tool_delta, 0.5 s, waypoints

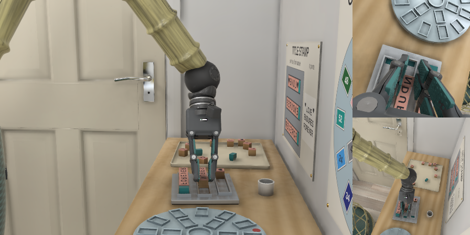R 61 292 869, -1 89 -45, -100 0 1, 21. Camera 1150, 0 18 98, 100 1 0

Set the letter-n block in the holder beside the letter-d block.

R495500506500500500496
